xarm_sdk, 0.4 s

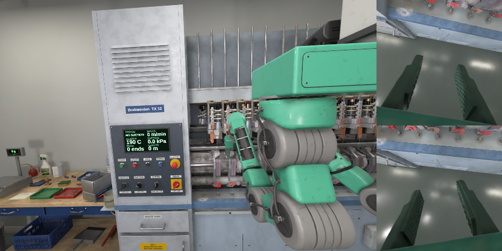R 463 -6 1380, 38 15 -91, 34 -94 -1, 52. L 470 238 1377, 36 -3 -93, -7 -100 0, 50. Base. Camera -346 470 1683, 99 3 -13, 2 -100 -4
right.set_servo_cartesian([462.8, -5.5, 1379.6, -179.7, -24.2, 19.9])
right.set_gripper_position(427)
left.set_servo_cartesian([470.3, 238.3, 1377.4, 179.9, -21.0, -4.1])
left.set_gripper_position(409)
base.move(0.0, 0.0, 0.0)

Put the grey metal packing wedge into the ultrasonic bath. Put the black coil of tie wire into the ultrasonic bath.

right.set_servo_cartesian([462.8, -5.1, 1379.5, -179.7, -24.2, 19.9])
left.set_servo_cartesian([470.2, 238.8, 1377.5, 180.0, -21.0, -4.1])
base.move(-0.1, -92.3, 0.1)
